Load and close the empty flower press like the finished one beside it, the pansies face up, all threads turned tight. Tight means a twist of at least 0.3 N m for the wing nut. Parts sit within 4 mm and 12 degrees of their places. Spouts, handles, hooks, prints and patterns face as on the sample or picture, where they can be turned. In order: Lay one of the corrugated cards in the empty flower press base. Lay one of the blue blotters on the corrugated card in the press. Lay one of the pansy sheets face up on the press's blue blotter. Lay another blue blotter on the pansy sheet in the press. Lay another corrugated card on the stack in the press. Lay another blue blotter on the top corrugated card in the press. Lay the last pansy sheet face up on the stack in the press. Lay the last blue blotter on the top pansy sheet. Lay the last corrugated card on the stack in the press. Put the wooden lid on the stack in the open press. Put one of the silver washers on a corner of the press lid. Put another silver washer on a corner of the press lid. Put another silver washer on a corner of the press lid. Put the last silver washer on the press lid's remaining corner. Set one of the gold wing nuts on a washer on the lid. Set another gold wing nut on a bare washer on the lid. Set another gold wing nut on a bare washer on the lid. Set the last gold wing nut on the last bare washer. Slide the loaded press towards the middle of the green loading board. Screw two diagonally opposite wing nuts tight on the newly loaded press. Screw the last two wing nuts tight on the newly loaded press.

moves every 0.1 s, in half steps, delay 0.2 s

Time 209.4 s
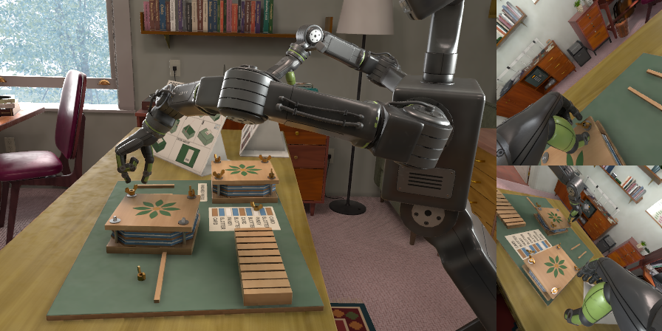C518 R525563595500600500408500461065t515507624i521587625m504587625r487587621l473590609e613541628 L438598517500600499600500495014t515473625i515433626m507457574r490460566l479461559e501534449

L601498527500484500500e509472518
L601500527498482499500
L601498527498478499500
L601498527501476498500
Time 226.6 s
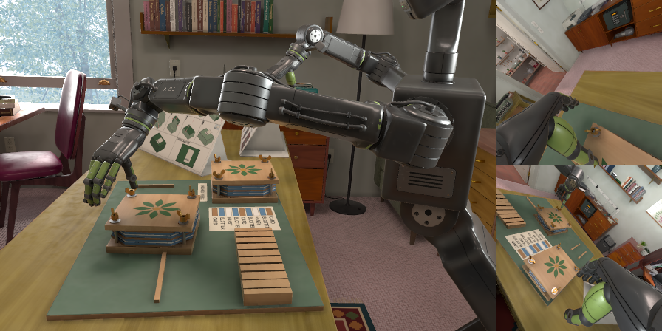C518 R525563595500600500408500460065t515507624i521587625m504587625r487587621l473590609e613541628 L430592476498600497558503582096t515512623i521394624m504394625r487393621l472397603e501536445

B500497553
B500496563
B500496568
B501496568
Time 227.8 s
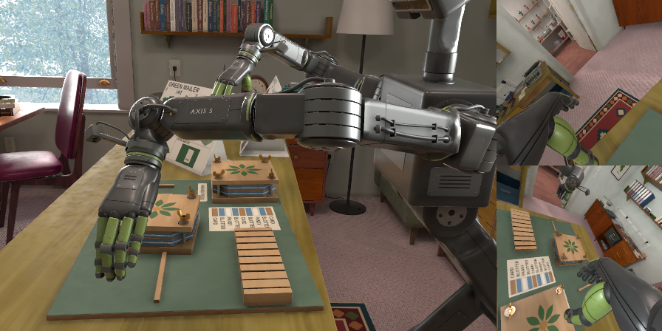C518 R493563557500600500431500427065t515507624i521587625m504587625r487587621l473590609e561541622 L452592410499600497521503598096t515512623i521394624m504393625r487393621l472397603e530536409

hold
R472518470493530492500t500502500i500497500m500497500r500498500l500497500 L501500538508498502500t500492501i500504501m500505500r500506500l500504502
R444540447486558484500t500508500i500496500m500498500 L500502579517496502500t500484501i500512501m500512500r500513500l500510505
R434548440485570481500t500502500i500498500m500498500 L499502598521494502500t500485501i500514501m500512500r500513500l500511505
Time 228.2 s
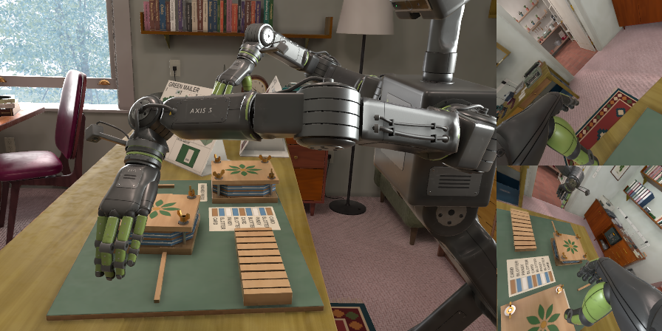C518 R491565555502600498425500434065t515507624i521587625m504586625r487587621l473589609e559541621 L452592414499600499521501598096t515510624i521395625m504394625r488395621l472399604e530536411

R437546443483574480500t500511500i500495500m500497500 L498502596525494504500t500488500i500512500m500512500r500513500l500510503
R448538449483574480500t500498500i501500500m500499500e447490455 L502502593531492505500i500510500m500512500r500506500l500505501e489504526
R458532459483574480500i500501500 L503502591540490505500t499495500i500504500m500505500r500506500l500503500e494504517
R466524465485574481500m500501500 L503500591546490507500i500504500m500505500r500504500
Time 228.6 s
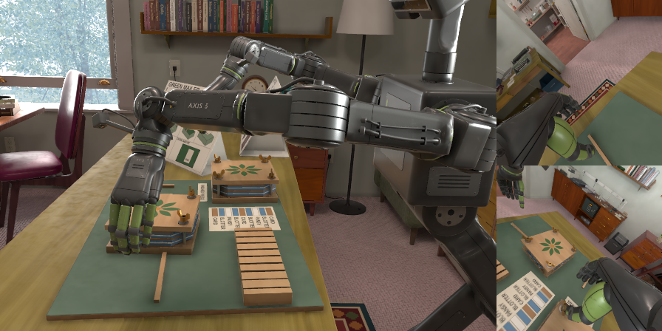C518 R478575542513597481402509480053t515515625i521582625m504583625r487586621l473587609e547540612 L451594436496598518516483597067t516493624i521412626m504411625r488411621l473412609e527537417

R471522469485574481500 L502502589546490507500t500492500m500501500
R472522472483574480500 L502504580536492505500t501500500i500499500m500501500
R472522475483574480500 L502504571526494502500t500501500i500501500m500501500
R473524473483574480500 L500502567517496502500
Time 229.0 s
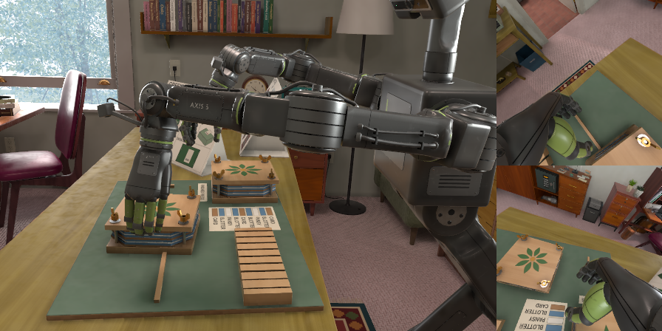C518 R471579536513593465406522525059t515510625i521584625m504584625r487586621l473587609e540538605 L451594454490589544511457590058t515488624i521416626m504414625r488414621l473413609e526539417

R472522470483572480500e465496446 L500500563513498502500i500501500
R468526466485570481500 L502500562513498502500
R464528461486568484500 L503502555513498502500e494502526
R460532455486560484500 L502502535e493500523
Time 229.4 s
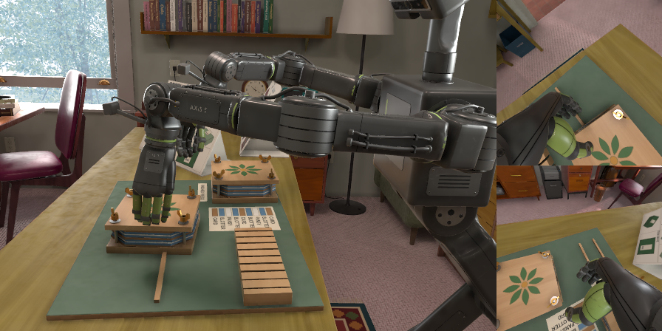C518 R463586528501585448441543569060t515510625i521584625m504584625r487586621l473587609e531538591 L450595470487582555509445583060t515490624i521416626m504415625r488415621l473413609e524543423

R458534454488550487500 L502498510
R459534452490546488500
R464530457492540489500
R480516474494524495500
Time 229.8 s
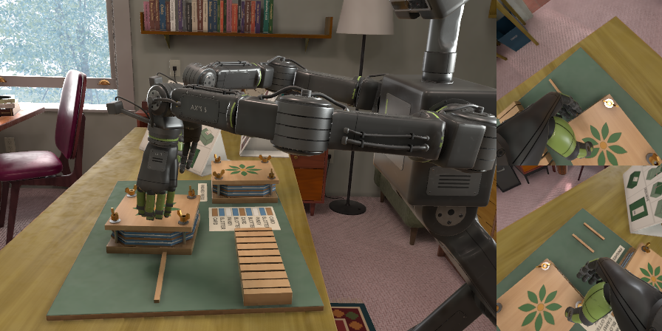C518 R453593518488581443478554581060t515510625i521584625m504584625r487586621l473587609e523542575 L450595475487581558509443582060t515490624i521416626m504415625r488415621l473413609e524542425

hold
hold
R503496504
hold
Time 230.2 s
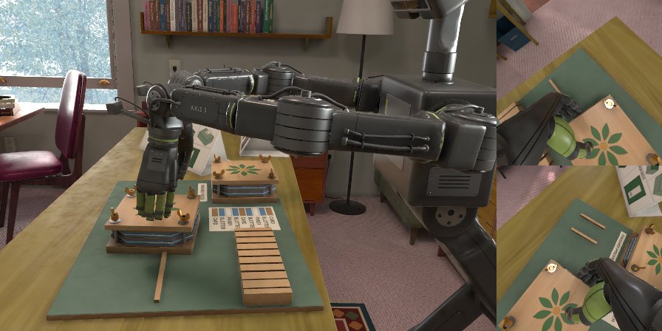C518 R450596514484580442488557581060t515510625i521584625m504584625r487586621l473587609e522544569 L450595475487580558509443582060t515490624i521416626m504415625r488415621l473413609e524542425

R503502499 L501502498
R503520499 L502520501499500502500
R504540500 L501540503
R504544502502502501500 L502544501499500502500
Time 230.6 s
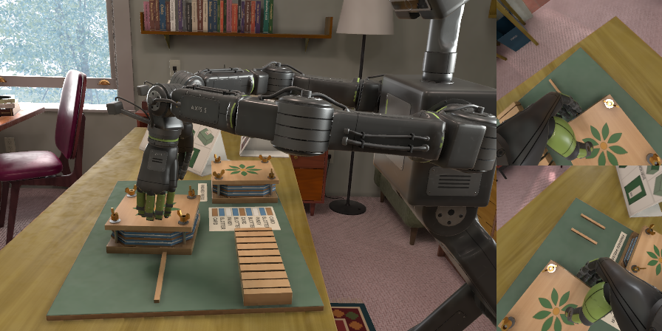C518 R450597514484580442488557581060t515510625i521584625m504584625r487585621l473587609e522545569 L450597475487580558509443582060t515490624i521416626m504415625r488415621l473413609e523543425

R502536501 L501536503
R503520495499500502500 L504520506
R504506488 L504506511
R504498484 L505500516
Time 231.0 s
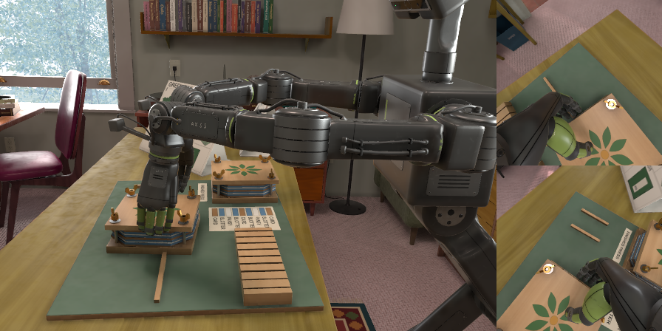C518 R450606514483580442488557582060t515510625i521584625m504584625r487585621l473587609e521549569 L450605476486581558510443582060t515490624i521416626m504415625r488415621l473413609e523547425

R506498483 L508498520
R523498489 L524498519
R545498496i500497500e506490528 L542498519i500503500m500503500
R555498501m500496500 L554498521i500505500m499505500r500502500e506494476
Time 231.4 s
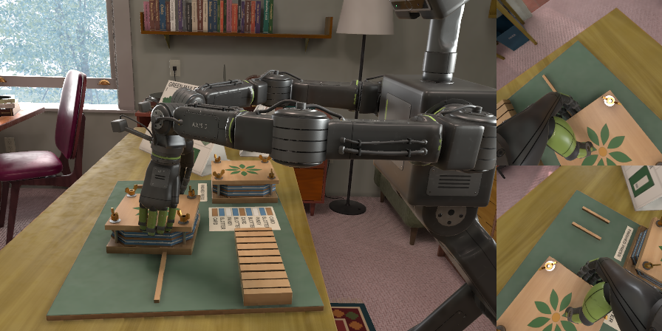C518 R451605512483580443488556582063t515510625i521587625m504587625r487586621l473587609e521550568 L451605478485581557509444582063t515490624i521412625m504412625r488414621l473413609e523547426

R557496502i500495500m500495500r501499501 L559496521i500506500m499506500e509490473
R556496504i500494500m500494500 L557494520i499507500m499507500e506492479
R556498504m500493499r501498501 L556498522i499509500m500508500r500503501e507494481
R554498505i500494500m500493499r500498500 L555498524m500509499e505496487
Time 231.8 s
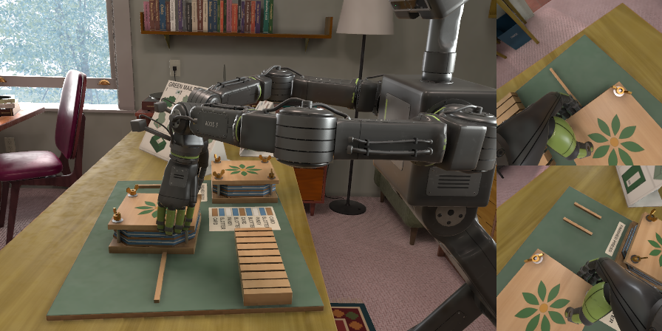C518 R462606514482580443488556582063t515510625i521587625m504587626r488586622l473587609e524547578 L462605480485581556510444583064t515490624i522411625m504411625r488414621l473413609e525545419

R551498506t500505500i499498500m500498500r499500500l500493500 L553498520t500495500i499504500m500503500r500501500l500507500
R534496513t500511500i499499500m499500500l500487500 L536496505t500488500i500501500m500500499l500513500
R517494520t500511500i499500500l500488500 L517492488m500499500r500499500l500512500
R505478521t500510500l500495500 L504478484t500490500l500505500
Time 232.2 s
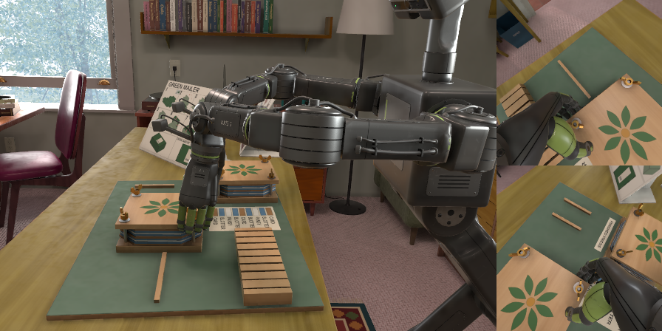C518 R471606516483580443488556582059t515512625i521586625m504587625r488586622l473582609e526546584 L470605481485581556510444583061t515488624i521411625m504412625r488415622l473418609e526544415

R502458514t500507499i500492500m500495500r500499500l500505500 L500460487t501496499i500507500m500504500r500501500l500493500
R501438507t500502500i500495500r500496500l500498500 L502438492t501496499i500508500m500506500r500501500l500493500
R503430504t500501500i500488500m501488500r500488500 L503428495t500498500i500510500m500510500r500510500l500504500
R504452500i500489500m500488500r500488500 L502450496i500512500m500512500r500512500l500505500
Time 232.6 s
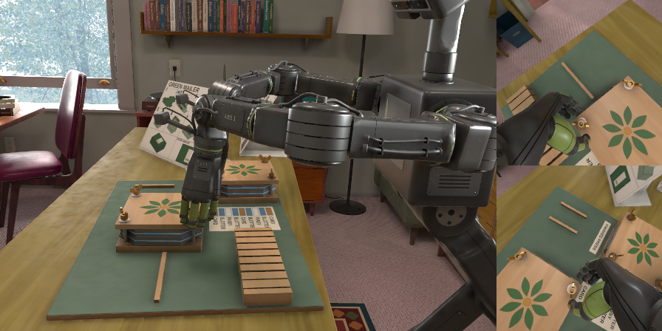C518 R472600520483580442488557581044t515524624i521581625m504584625r487585622l473577609e528545587 L471599479486581557510443582047t515477624i521416625m504414625r488415622l472421609e528543412

R502482501t500503499i500498500m500498500r500493499l500503500 Li500510500m500512500r500512500l500505500
R500498500t502523494i500491498m500497499r500495499l500501500 Lt500490498i500505500m500502500r500505500l501500500
Rt499500500i500498500m500496500r500496500l500499500 L502500501t502471490i499512497m500505498r500503500l500502500
Rt501508498i500492499m500494499 Lt500497500i500502500m500502500r500502500l500503500
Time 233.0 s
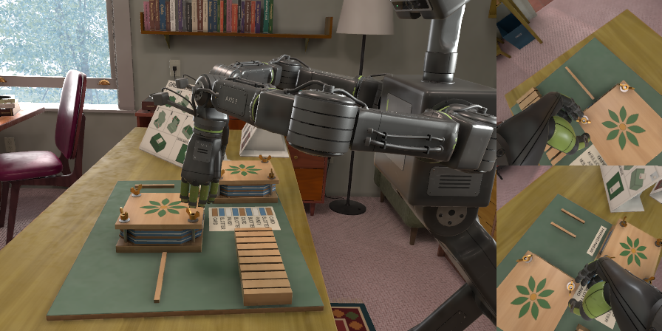C518 R472592520483580442488557581033t515526624i521573625m504575625r487574622l473574609e528541588 L471591478486581558510443582032t515475624i521429625m504427625r488427622l472425609e529538412

Rt499488503i500501501m500497501 Lt501492498i500508499m500508499
R487492498506486505500t500480501i500514500m500511500r500512500l500512500 L485496499496516507500t499531505i500482502m500489501r500489500l500489500
R457484496516458513500t499477502i500518501m500515501r500513500l500514500 L456496498488544519500t499529503i500481501m500485501r500487500l500485500e495496513
R438480493520440517500m500512500r500512500 L439500496483564525500t499526502r500488500e495498515
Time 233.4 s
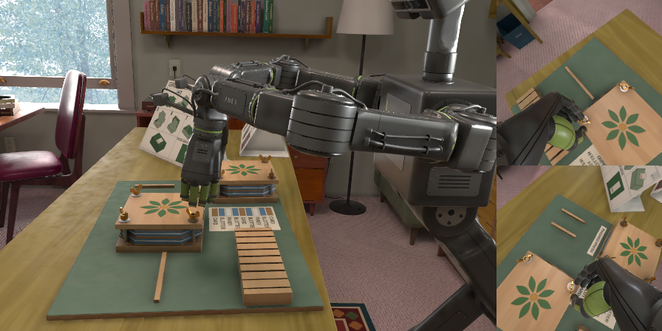C518 R471591520484580443484555582031t515525624i521571625m504572626r487573622l472575609e528541587 L470591478487581557515444582018t516465622i521433625m504430625r488427622l472425610e528539412

R438482493521434520500t500493500 L439498496480570526500m500494500e496500512
R449486494522432523500l500502500 L450496497479570528500
R459488497524432523500 L461494498481570528500
R466492496524432523500e496498491 L469496500481570528500
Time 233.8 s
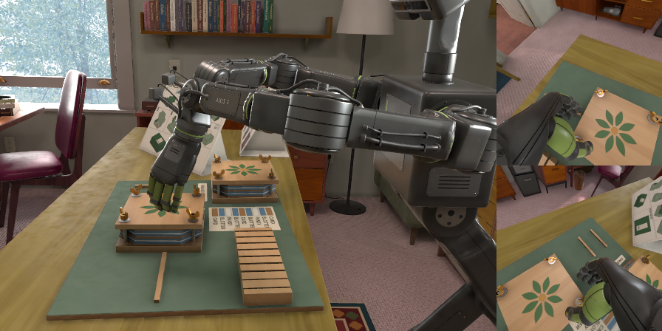C518 R458589519498588452440538571059t515510625i521584626m504584626r487584622l472586609e526539582 L458591477499587549562463569059t515490624i521416625m504416625r488416622l472413609e528538414

R470494494522432523500e496498494 L469496500481572528500
R470494494523432521500e499504497 L469496500481570528500
R471498496523432521500e496512495 L471498499483570529500
R471498494522432523500e498512499 L469502500483570529500
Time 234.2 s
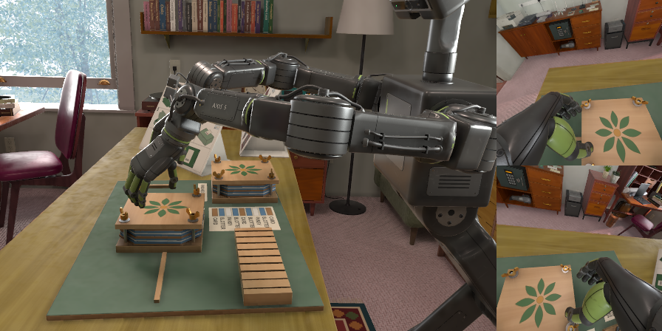C518 R452588518504594466411518541060t515510624i521584626m504584626r487584622l472587609e526539581 L451591477503593537592483536060t515491624i521416625m504416625r488415622l472413609e528540413

R471500494522434523500e497514496 L467510499481570528500
R471508496523434521500e494520490 L464518500481568528500
R469520495521434520500e488528483 L461532498482564527500
R464530495521436520500e490536479 L458538499483562525500
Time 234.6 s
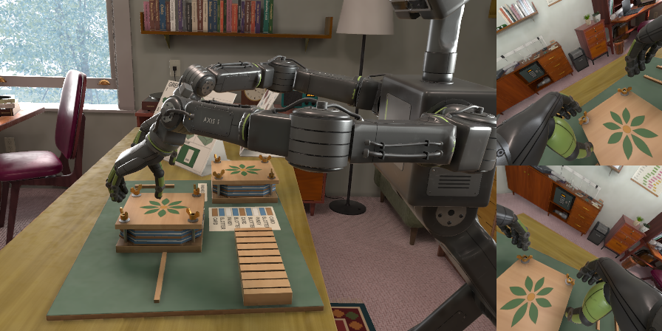C518 R444589518500599487401499488060t515510624i521584626m504584626r487584622l472587609e525542580 L443594476498598521598507479060t515491624i521416625m504416625r488415622l472413609e528546411

R462540496521440520500e487540469 L459542497484558523500
R462546496520444519500 L468536497488546519500
R462548494518446518500 L485520499492524512500
R472540497515456514500
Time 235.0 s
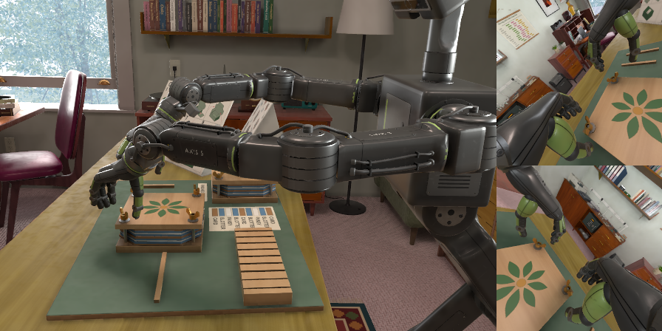C518 R436596517491600498414491449060t515510624i521584626m504584626r487584622l472587609e523548576 L434602475490599513581516444060t515491624i521416625m504416625r488415622l472413609e525554417

R487522498509474509500 L504496500
hold
R504496502
hold
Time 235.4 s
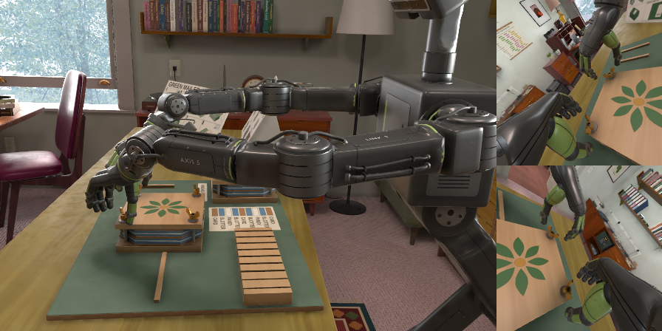C518 R430604517483598503431490428060t515510624i521584626m504584626r487584622l472587609e521556568 L433604475488599512577517439060t515491624i521416625m504416625r488415622l472413609e524557420

hold
hold
R504496502
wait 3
R504514500 L504514500
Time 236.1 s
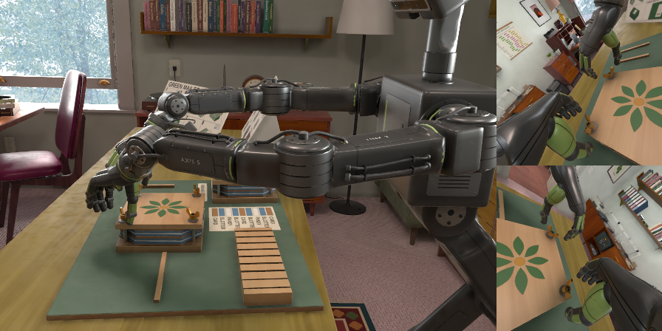C518 R430603517482598503431490428060t515510624i521584626m504584626r487584622l472587609e521556568 L433604475488599512577517439060t515491624i521416625m504416625r488415622l472413609e524557420

R507532499 L506530501
R507540499 L506540501
R509536500 L506536501
R515520501 L513520500
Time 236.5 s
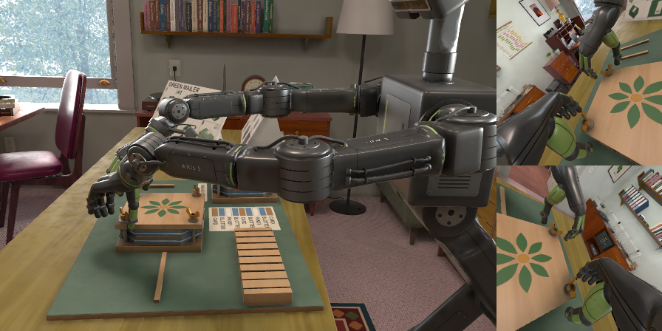C518 R430609517483598504431490428060t515510624i521584626m504584626r487584622l472587609e521559568 L433609475488599512577517438060t515491624i521416625m504416625r488415622l472413609e525561420

R523506503 L524504501
R530496502 L532496503
R535496502e507490530 L534496504
R537496503i501498500 L536496505
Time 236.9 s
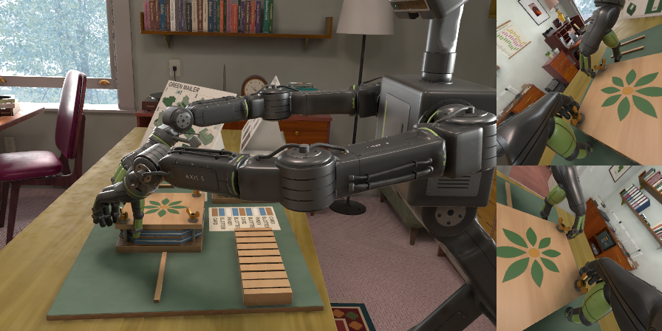C518 R434612517482598504431490428061t515510624i520586626m504584626r487584622l472587609e523560573 L436612475488599512577517439061t515491624i520413625m504416625r488415622l472413609e526562416

R535496502 L536496505i501503500
R524498501i501497500 L525496504i501504500
Ri501496500
Li501504500
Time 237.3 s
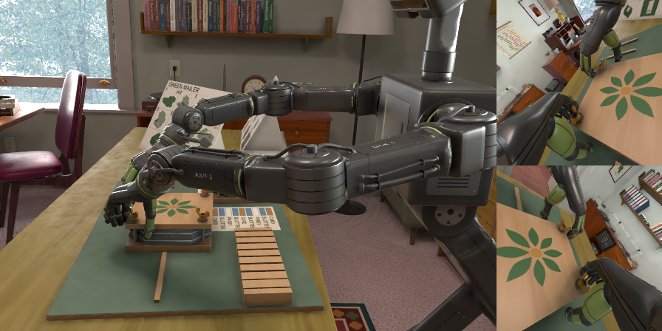C518 R440612518482598504431490428061t515509624i520586626m504584626r487584622l472587609e524558579 L442612476488599512577517439061t515491624i520414625m504416625r488415622l472413609e528560411

R504498500i501496500 Li501504500
Li501505500
R508496502i501496500 L508498502
R519496503 L519498503e504494493
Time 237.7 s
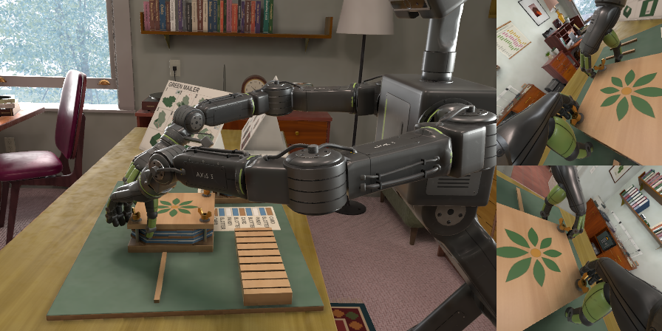C518 R440612518482598503431490428061t515509624i521586625m504584626r487584622l472587609e524558580 L442612476488599512577517439061t515491624i521414625m504416625r488415622l472413609e528560411

R530498502i501495500 L531498505i501505500
R537496503 L538496504
R538496504 L538496504
R536498505i501496499 L537498503
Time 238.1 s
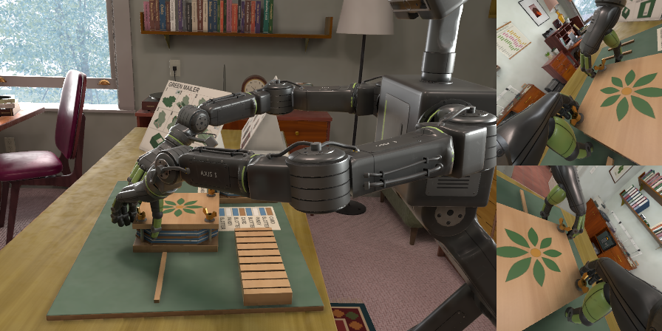C518 R443612518482598503431490428060t515509624i521585625m504584626r487584622l472587609e525558582 L446612476488599512577517439061t515491624i521415625m504416625r488415622l472413609e529559408

R531498505 L532498503i501504500
R513494500e501492503 L515494501
R496488500 L496488500
R492466498 L491466500e492484512
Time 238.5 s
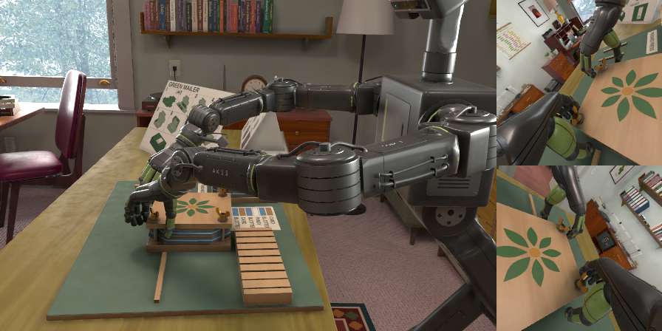C518 R450612519482598503431490428060t515509624i522584625m504584626r487584622l472587609e528557588 L452612477488599512577517439060t515491624i521416625m504416625r488415622l472413609e532558404

R496444500i500501501 L496442500
R504430500i499503501 L504430500i499498500
R510432503 L509434500i499497500
R508454502 L508454502i499497500
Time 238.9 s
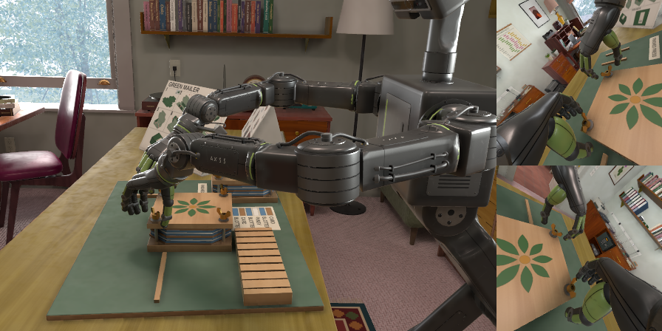C518 R448604519482598503431490428059t515509624i522582625m504584626r487584622l472587609e527553587 L451604477488599512577517439058t515491624i522419625m504416625r488415622l472413609e531554404

Ri500501500 L504482500
Li500499500
hold
hold
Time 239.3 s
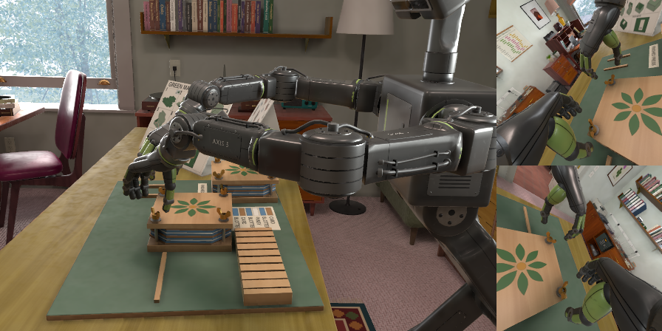C518 R449596519482598503431490428060t515509624i521584625m504584626r487584622l472587609e528549588 L451597477488599512577517439060t515491624i521416625m504416625r488415622l472413609e532551404

hold
Li500498500m500501500
R503496499 Lt500505501i498493501m500512496r500506498l500502500
Lt500513501i496486501m500529481r500524489l503518500
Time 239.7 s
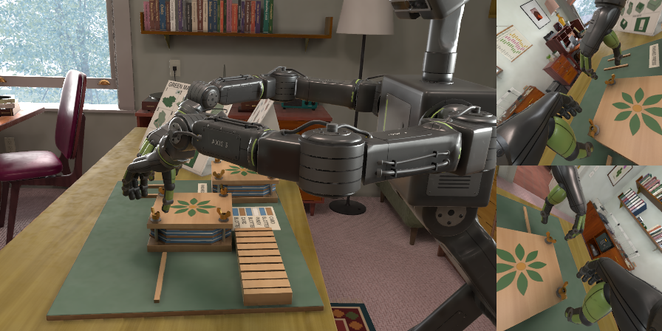C518 R449597519483598503431490428060t515509624i521584625m504584626r487584622l472587609e528549588 L451597477488599512577517439060t515491624i521416625m504416625r488415622l472413609e532551403

Lt500518499i495483498m501535463r502542467l506541486
Lt500515498i496487497m502526461r502536453l506545462
Lm502512473r502517460l503526454
Lt500504499m501503489r501503478l500507468
